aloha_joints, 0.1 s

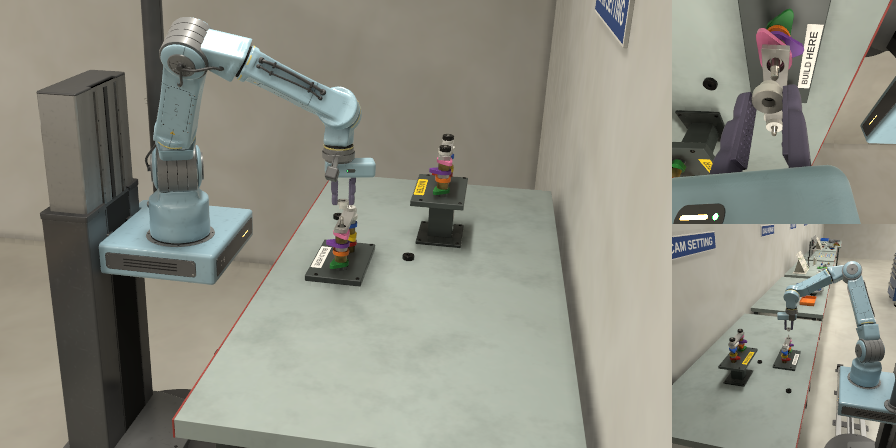R joints 68 35 70 110 -59 74 -108, 481 -145 181, 0 -1 -100, -96 -27 0, 24. Torso joints 511. Base. Camera 790 -1773 783, -17 91 -37, 98 20 2
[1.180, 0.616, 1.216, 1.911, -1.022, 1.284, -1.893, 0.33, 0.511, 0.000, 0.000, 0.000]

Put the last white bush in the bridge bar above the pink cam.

[1.174, 0.621, 1.210, 1.941, -1.023, 1.252, -1.858, 0.20, 0.511, 0.000, 0.000, 0.000]
